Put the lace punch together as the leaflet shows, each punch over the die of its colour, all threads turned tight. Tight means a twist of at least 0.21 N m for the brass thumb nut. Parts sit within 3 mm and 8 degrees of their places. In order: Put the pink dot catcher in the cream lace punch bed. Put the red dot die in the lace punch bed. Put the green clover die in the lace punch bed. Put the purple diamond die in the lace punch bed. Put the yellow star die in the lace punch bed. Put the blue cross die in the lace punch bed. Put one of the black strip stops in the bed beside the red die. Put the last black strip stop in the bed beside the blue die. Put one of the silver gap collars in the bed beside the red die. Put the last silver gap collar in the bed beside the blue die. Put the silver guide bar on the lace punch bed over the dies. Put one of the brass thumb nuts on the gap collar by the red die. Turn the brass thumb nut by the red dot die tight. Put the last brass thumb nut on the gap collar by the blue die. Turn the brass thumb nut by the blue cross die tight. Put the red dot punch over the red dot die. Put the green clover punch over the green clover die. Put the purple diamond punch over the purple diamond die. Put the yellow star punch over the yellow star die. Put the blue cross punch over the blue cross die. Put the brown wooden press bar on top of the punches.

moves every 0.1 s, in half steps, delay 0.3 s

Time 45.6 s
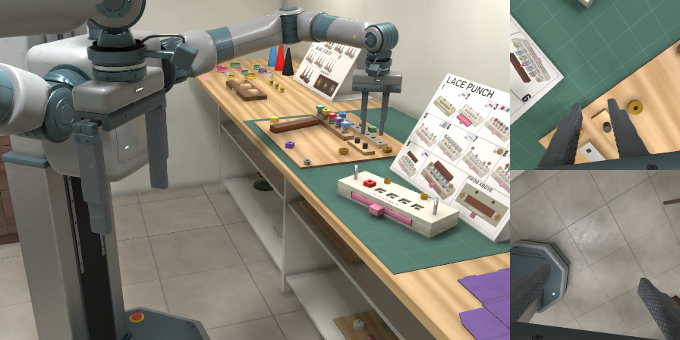C523 R461579409500600500465500406128e377520395 L585621609502600507403500523038e528554666

L523514613505548497500
L525514612505546497500e464512537
L525514612505546497500e463512535
L524514610505546497500e465512531
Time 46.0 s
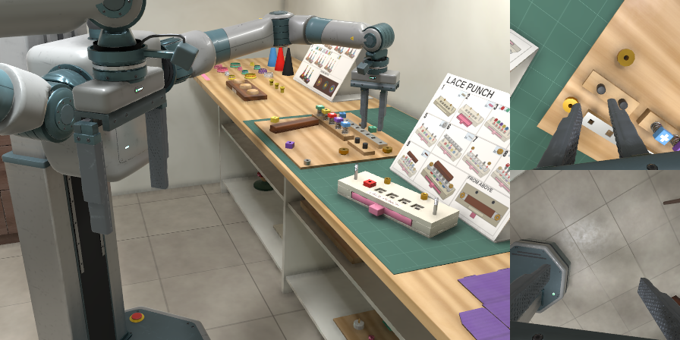C523 R461579409500600500465500406128e377520395 L589624628505600508414500551038e520558675

L522516611504548495500e467516530
L524516610502548496500e467512526
L523518608502546496500
L522520604502544496500
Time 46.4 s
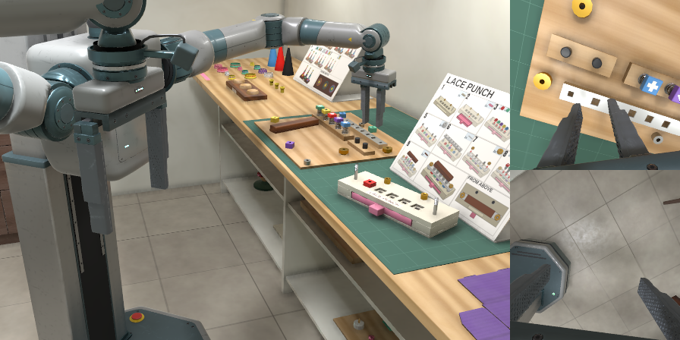C523 R461579409500600500465500406128e377519395 L594627648509599509431500573038e513561681

L519520587504538495500
L513520563502528496500
L507516538502516496500
hold
